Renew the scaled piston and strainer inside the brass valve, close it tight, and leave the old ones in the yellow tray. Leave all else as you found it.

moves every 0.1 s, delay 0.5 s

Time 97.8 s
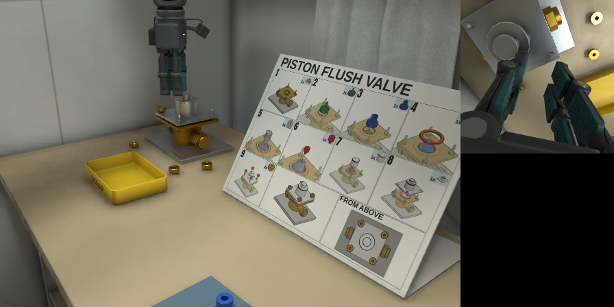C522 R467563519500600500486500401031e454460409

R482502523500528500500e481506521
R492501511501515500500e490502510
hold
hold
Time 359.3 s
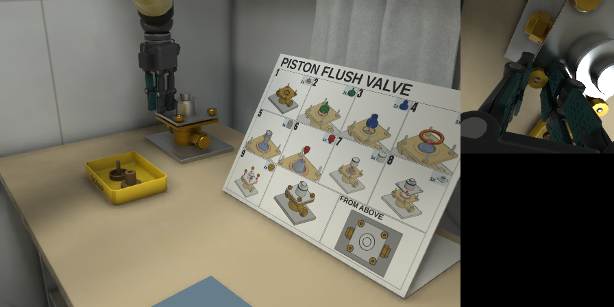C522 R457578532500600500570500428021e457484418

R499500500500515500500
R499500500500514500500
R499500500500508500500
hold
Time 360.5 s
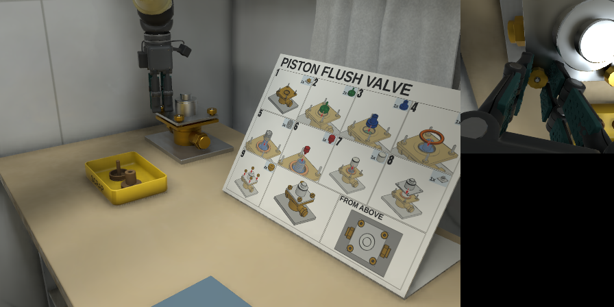C522 R457578532501600500521500402021e454480419

R499500501500516500500
R499500500500516500500
R499500500500516500500
R499500501500516500500
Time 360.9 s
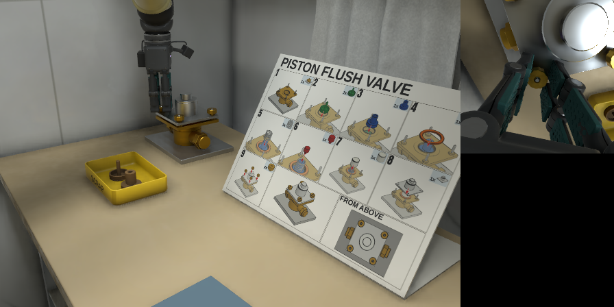C522 R457578532501600500501500400021e453479420

R499500501500516500500
R499500501500516500500e497499502
R499500501500516500500
R499500501500516500500
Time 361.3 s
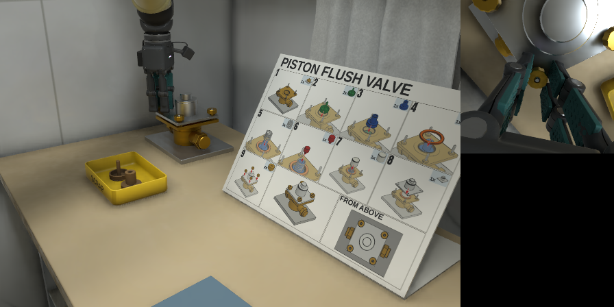C522 R457578532501600500476500403021e451477421

R499500501500516500500
R499500501500512501500
R499500501500508501500
R499500501500507500500
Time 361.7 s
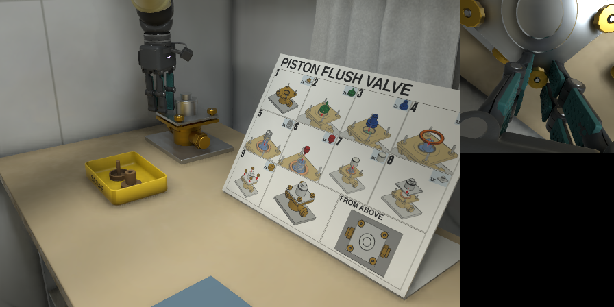C522 R457578532501600500454500411021e450476421

R499500501500507500500
R499500501500507500500
R499500501500507500500e501501500
R500500500500500500500
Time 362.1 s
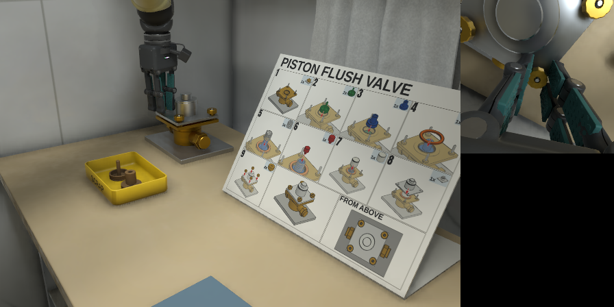C522 R457578532500600500439500421021e448474422

hold
hold
R500500500500499500500
hold
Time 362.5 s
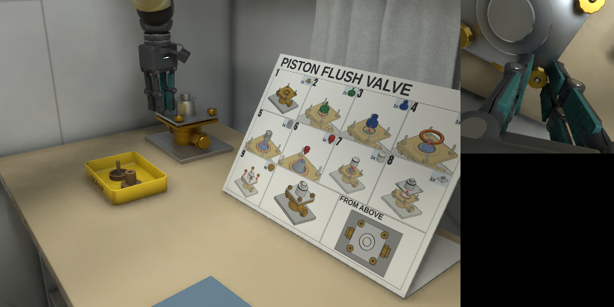C522 R457578532501600500433500426021e447474423

R499500500500499500510
R499500500500499500509
hold
hold
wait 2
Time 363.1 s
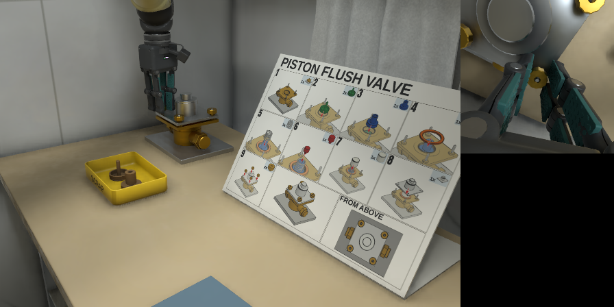C522 R457578532501600500433500425021e448474422

R501491500
R500482500
R500477500
R500477500500498501521
R500471500500487501500
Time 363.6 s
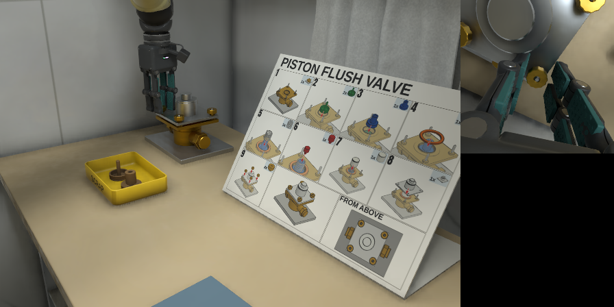C522 R457578532501600500434500425030e448474422

R501463500500475500540
R503456500500466500526
R507456501500461500535e507495490
R518462503500458500500e510504493
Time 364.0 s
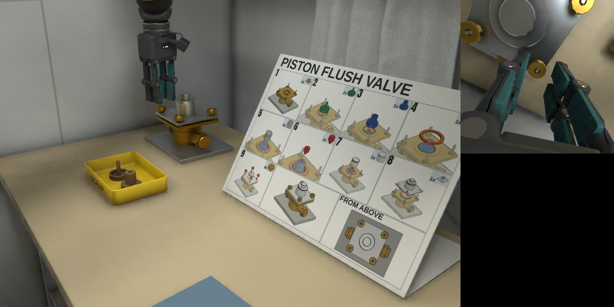C522 R457570532501600500434500425031e447470421

R529472504500456500519e511512497
R538484505500459500500e510520502
R542494505500463500504e508526506
R536500504500471500500
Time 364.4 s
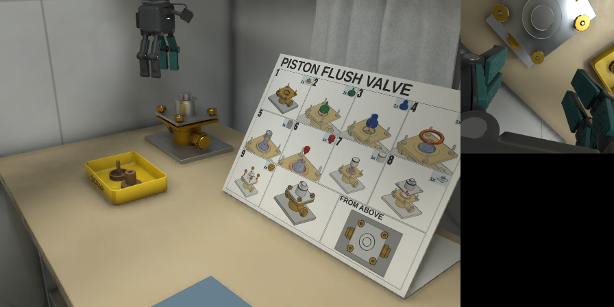C522 R459551532500600500478500402089e449464416

R526502503500480499500
R513501502500490499500
R504500501
hold
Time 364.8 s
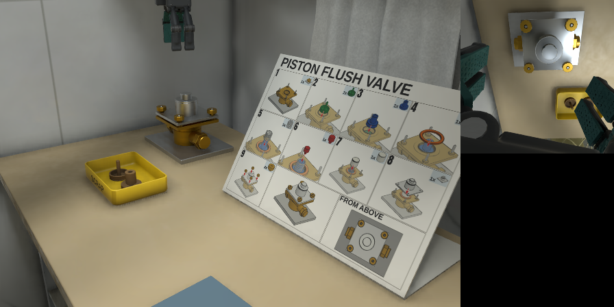C522 R472542534500600500534500406111e452469416

hold
hold
hold
hold
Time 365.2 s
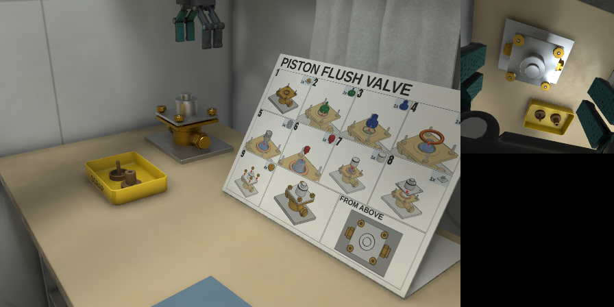C522 R481542535500600500557500418112e453477418

hold
hold
hold
hold
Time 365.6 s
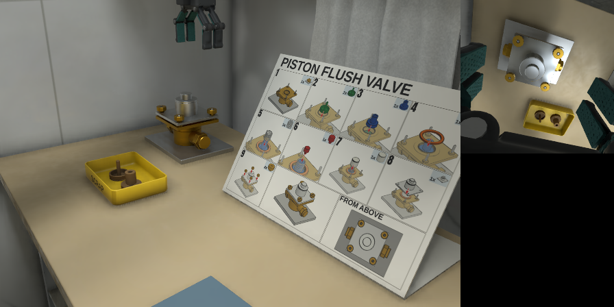C522 R481542535500600500556500417112e453477418

hold
hold
hold
hold
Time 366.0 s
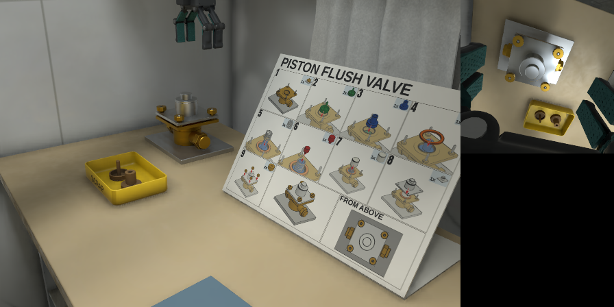C522 R481542535500600500556500417112e453477418

done
